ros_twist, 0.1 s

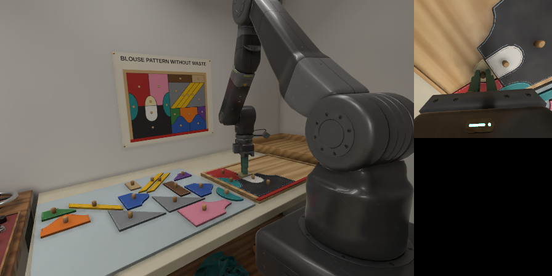R 528 -184 833, 2 -1 -100, -88 47 -2, 12. Base. Camera -90 387 1128, 83 -53 -18, -55 -84 -4

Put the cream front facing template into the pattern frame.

twist: {linear: {x: -0.009, y: 0.029, z: -0.010}, angular: {x: 0.00, y: 0.00, z: 0.00}}
gripper: {position: 0.000}
cmd_vel: {linear: {x: 0.000, y: 0.000}, angular: {z: 0.00}}
